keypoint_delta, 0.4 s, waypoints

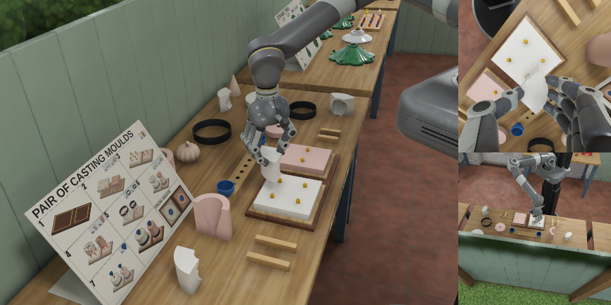R 75 637 984, 3 100 1, -94 3 -33, 43, tips 0 -32 175, 30 29 177, 0 34 179, -30 29 177. Base. Camera 1619, -4 54 84, 100 7 0

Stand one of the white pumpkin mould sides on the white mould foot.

R520501476470500520525500489t500511496i500497499m500488498r500497499 B500500500
